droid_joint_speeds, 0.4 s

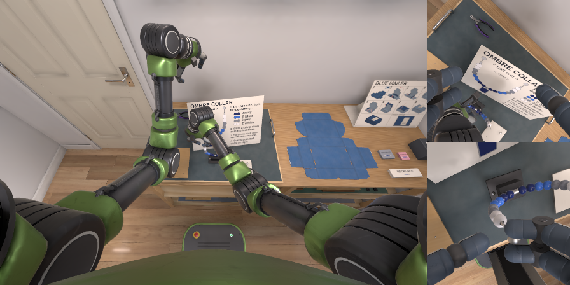R joints -31 24 76 18 -83 132, 541 65 983, -5 -26 -96, -18 -95 27, 12, tips 0 -17 129, 12 14 129, -12 12 127. L joints -11 37 113 20 -97 141, 665 99 1328, 41 7 -91, 56 -81 18, 72, tips 0 45 145, 12 -43 147, -12 -44 146. Torso joints 780. Base. Camera 101 5 1769, 50 0 -87, 1 -100 0

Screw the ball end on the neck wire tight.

[-0.01, 0.00, 0.00, -0.01, 0.00, 0.01, 0.84, 0.000, 0.000, 0.000, 0.000, -0.005, 0.000, 0.000, -0.012, -0.001, 0.01, 0.00, 0.01, 0.01, 0.00, 0.00, 0.43, 0.000, 0.000, 0.000, 0.000, 0.000, 0.000, 0.000, 0.000, 0.000, 0.000, 0.000, 0.000, -0.002]
